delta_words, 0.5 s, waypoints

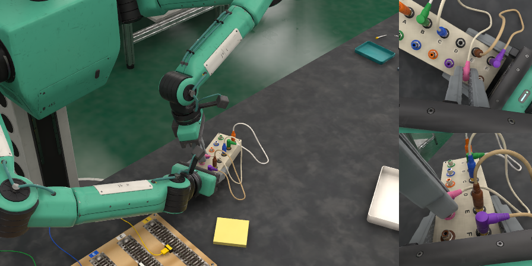R 28 1082 1182, 42 36 83, 89 0 -45, 70. L 4 1038 1177, 26 97 -3, -12 0 -99, 9. Camera 1103, 0 63 77, 100 0 0

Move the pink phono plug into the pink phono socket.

R left 1 down 4 away 1 tipaway 1 close 10 L left 1 down 12 near 1 tipaway 0 close 9
